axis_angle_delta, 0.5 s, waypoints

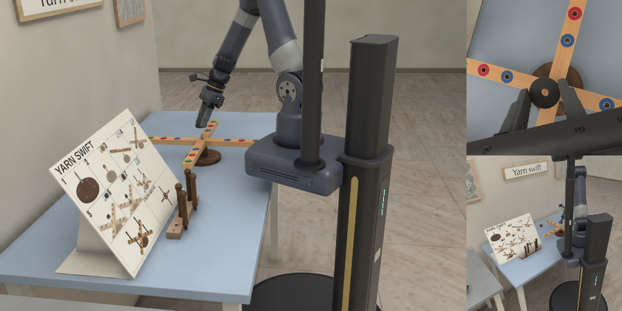R 431 40 149, 23 37 -90, 84 -54 -1, 40. Base. Camera -588 1196 670, 56 -73 -39, -80 -59 -4

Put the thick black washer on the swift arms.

position: 0.5 -0.7 -2.0; rotation: -0.03 -0.33 -0.94 1.0; gripper: 3.5
base: 0.0 0.0 0.0
